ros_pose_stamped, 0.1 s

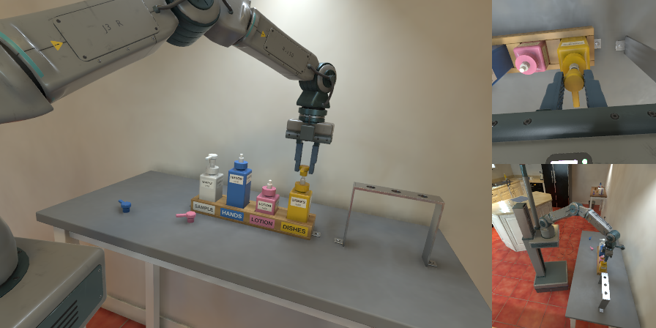R 558 -442 178, 0 1 -100, -27 -96 -1, 25. Base. Camera -173 -338 367, 96 7 -26, 9 -99 8
pose: {position: {x: 0.5581, y: -0.4416, z: 0.1780}, orientation: {x: -0.990, y: 0.138, z: 0.002, w: 0.004}}
gripper: {position: 0.0253}
base: {forward: 0.0000, left: 0.0000, turn_left: 0.000}

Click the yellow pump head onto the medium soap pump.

pose: {position: {x: 0.5582, y: -0.4416, z: 0.1728}, orientation: {x: -0.990, y: 0.138, z: 0.002, w: 0.004}}
gripper: {position: 0.0150}
